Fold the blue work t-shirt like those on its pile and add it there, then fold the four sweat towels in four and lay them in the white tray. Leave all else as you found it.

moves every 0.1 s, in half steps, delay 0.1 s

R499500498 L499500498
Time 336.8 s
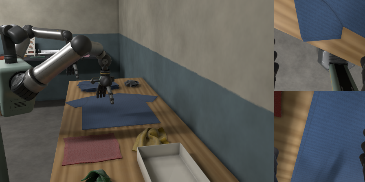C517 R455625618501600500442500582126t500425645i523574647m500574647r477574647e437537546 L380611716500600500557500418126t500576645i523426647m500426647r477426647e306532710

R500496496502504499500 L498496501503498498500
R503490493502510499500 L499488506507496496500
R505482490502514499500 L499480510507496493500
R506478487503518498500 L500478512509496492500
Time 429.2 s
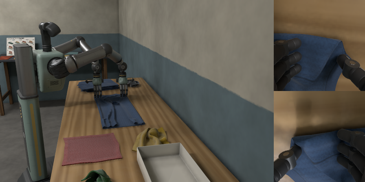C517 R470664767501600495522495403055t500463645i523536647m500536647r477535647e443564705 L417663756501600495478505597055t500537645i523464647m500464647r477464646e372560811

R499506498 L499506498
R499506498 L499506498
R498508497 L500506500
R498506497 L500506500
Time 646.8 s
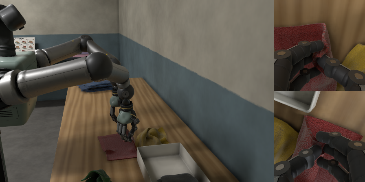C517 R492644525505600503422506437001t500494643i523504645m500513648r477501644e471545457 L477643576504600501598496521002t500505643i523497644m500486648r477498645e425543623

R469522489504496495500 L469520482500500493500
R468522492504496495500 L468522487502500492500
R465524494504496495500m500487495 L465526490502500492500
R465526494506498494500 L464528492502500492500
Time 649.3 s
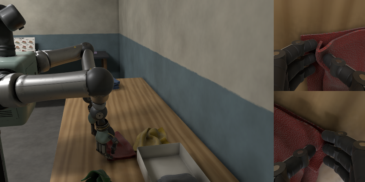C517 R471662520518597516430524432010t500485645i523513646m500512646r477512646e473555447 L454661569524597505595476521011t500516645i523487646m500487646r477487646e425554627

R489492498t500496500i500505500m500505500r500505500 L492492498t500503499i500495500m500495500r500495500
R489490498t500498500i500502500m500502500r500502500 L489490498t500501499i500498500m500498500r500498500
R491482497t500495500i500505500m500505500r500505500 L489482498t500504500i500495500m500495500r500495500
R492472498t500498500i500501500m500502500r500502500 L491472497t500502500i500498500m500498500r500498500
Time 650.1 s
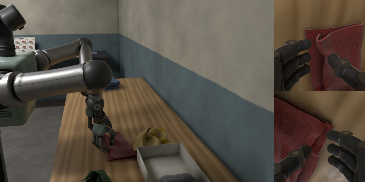C517 R469651520518597516431524432024t500478645i523520646m500520646r477520646e472549445 L451651569524597505595476520025t500522645i523479646m500479646r477479646e422547628

R493476522493480500500t500490500i500510500m500510500r500510500 L494482535501504502500t500510500i500490500m500490500r500490500
R490470525493474500500t500489500i500511500m500511500r500511500e493468533 L494478547501506502500t500512500i500489500m500489500r500489500
R490470528491472501500t500488500i500512500m500511500r500511500 L492476550500506504500t500512500i500489500m500488500r500489500
R492472529490472499500t500488500i500512500m500511500r500511500 L493474548500506504500t500512500i500488500m500488500r500489500
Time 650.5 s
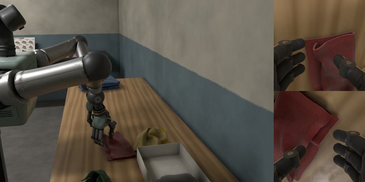C517 R467645525515598514443520420045t500468645i523531647m500531646r477531646e471543450 L450646577522598505596478517046t500532645i523468646m500468646r477468646e414545634

R495476529490472499500t500487500i500512500m500512500r500512500 L494474547499508503500t500513500i500488500m500488500r500488500
R497480528491470501500t500487500i500512500m500512500r500512500 L495474548501508502500t500512500i500489500m500489500r500488500
R497488528491470501500i500508500 L497476550502506503500r500492500
R497492528493472500500 L498474549502506503500
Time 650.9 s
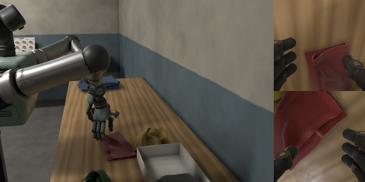C517 R466640531512599509462513408073t500454645i523545647m500545647r477545647e469538458 L449641588520598504597480512073t500546645i523455647m500455647r477455647e401544643

R500496529493472500500 L498474549500506504500i500498500e453494519
R502498529494472499500 L497474547500506504500
R503500531496470500500 L499474546501508502500
R506502532496470500500 L500474548503508501500
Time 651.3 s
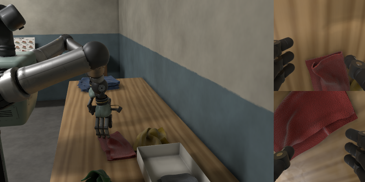C517 R466639538511599506483508402079t500451645i523548647m500547646r477547646e467536467 L449635599517599503598483507079t500549645i523453647m500452646r477452647e390544647

R509500532494470499500 L501472549503508501500
R509500532493470500500 L503472548503508501500
R510500534496472500500 L503474546502510499500
R515500533496472500500 L503474546502510499500
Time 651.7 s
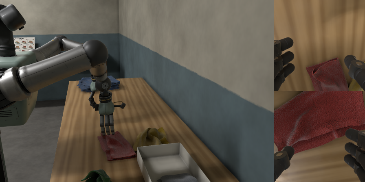C517 R468639546509600503506503400079t500451645i523548647m500548646r477548646e465536475 L450629610517599503599483500079t500549645i523452647m500452646r477452647e381545650

R513500527496476500500 L502478537503508501500
R508500519497484499500 L502484525
R504500509499492498500 L500492512
hold
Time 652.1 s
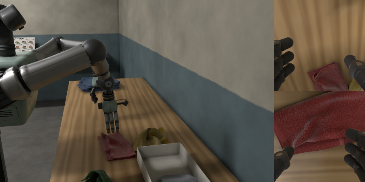C517 R471639551509600502521500402079t500451645i523548647m500548646r477548646e463536482 L450625618516599503599484495079t500549645i523452647m500452646r477452647e376547651

hold
hold
R501506494501498502500
R503514491499496503500
R506524487498492504500
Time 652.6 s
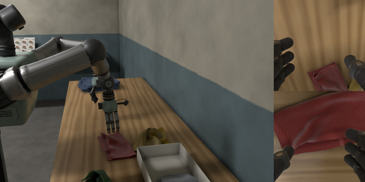C517 R471640551508600502522500402079t500451645i523548647m500548646r477548646e463536483 L450625618517599503599484495079t500549645i523452647m500452646r477452647e376547651

R507532486497490507500 L499498498
R507540486497488507500
R507546486497486507500
R503550491497490507500
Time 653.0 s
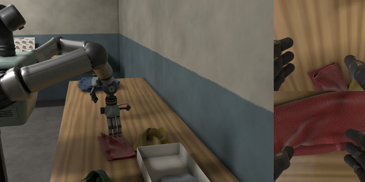C517 R473647549504600500529499404079t500451645i523548647m500548646r477548646e464540483 L450625618516599504599484495079t500549645i523452647m500452646r477452647e376547651

R500548496498494504500
R498544497
R498536497
R499526498
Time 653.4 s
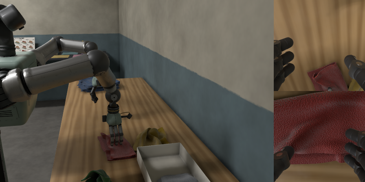C517 R474657548501600498534498406079t500451645i523548647m500548646r477548646e465547485 L450625618517599504599484495079t500549645i523452647m500452646r477452647e376547651

R499520498
R499510498
hold
hold
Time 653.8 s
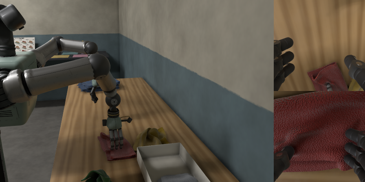C517 R474662548501600498534498406079t500451645i523548647m500548646r477548646e465550486 L450625618517599504599484495079t500549645i523452647m500452646r477452647e376547651

R499502498
R499504498
R499506498
R499506498
R498506497
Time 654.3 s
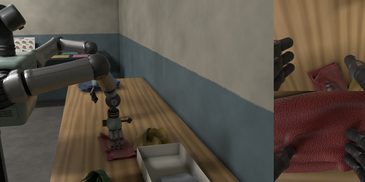C517 R474662548501600499534498406079t500451645i523548647m500548646r477548646e465550486 L450625618517599504599484495079t500549645i523452647m500452646r477452647e376547651

R498506497
R499506498
R499504498
R499504498
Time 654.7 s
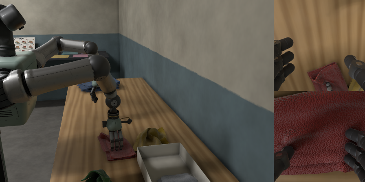C517 R474663548501600499534498406079t500450645i523548647m500548646r477548646e465551486 L450625618517599504599484495079t500549645i523452647m500452646r477452647e376547651

R499504498
R499504498
R499504498t500500499
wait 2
Rt500501500m500499500r500499500
R499506498t500507500i500497500m500496500r500496500
Rt500513500i500494500m500493500r500493500
Rt500516500i500492500m500491500r500491500
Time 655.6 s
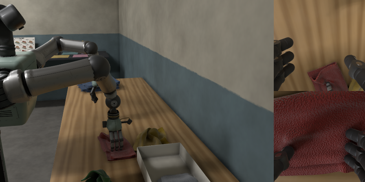C517 R474664548501600498534498406078t500451644i523548647m500547646r477547646e465552487 L450625618517599504599484495079t500549645i523452647m500452646r477452647e376547651

Rt500518499i500489500m500489500r500489500
Rt500513499i500490500m500491500r500491500
Rt500508499i500491500m500492500r500492500
Ri500493500m500494500r500494500
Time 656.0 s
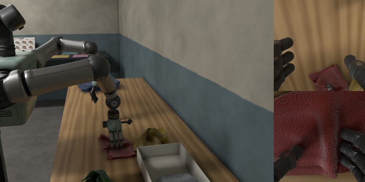C517 R474664548501600498534498406053t500467644i523539646m500538646r477538646e465552487 L450625618517599504599484495079t500549645i523452647m500452646r477452647e376547651

Rt500501500r500496500
Rt500497501i500499500m500500501r500500501
Rt500492501i500503500m500504500r500504500
Rt500491501i500504500m500505500r500505500
Rt500491501m500505500r500505500
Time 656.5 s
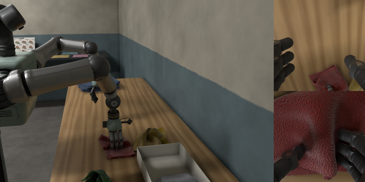C517 R474664548501600498534498406049t500468644i523535646m500534647r477534647e465552487 L450625618517599504599484495079t500549645i523452647m500452646r477452647e376547651

Rt500492501i500503500m500504500r500505500
Rt500493501i500503501m500504501
Rt500494501
R498506497t500501500i500499500m500499500r500499500
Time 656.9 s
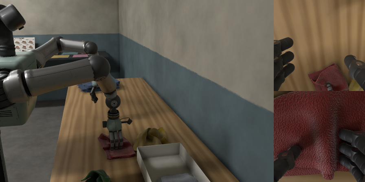C517 R474664548501600498534498406060t500460645i523538646m500538646r477538646e465552487 L450625618517599504599484495079t500549645i523452647m500452646r477452647e376547651

Rt500509499i500496499m500495499r500496500
Rt500516498i500493499m500492499r500492500
Rt500519496i500491499m500491499r500490499
Rt500518496i500490499m500490499r500490499
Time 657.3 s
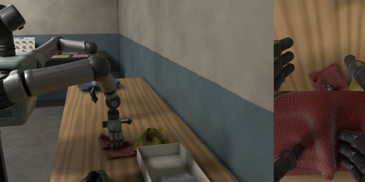C517 R474664548501600498534498406049t500467644i523535646m500534646r477535646e465552486 L450625618517599504599484495079t500549645i523452647m500452646r477452647e376547651

Rt500510498i500491499r500492499
Rt500504500i500495500m500495500r500496500
Rt500496502i500499501m500500501r500500501
Rt500490503i500503501m500503501r500504501
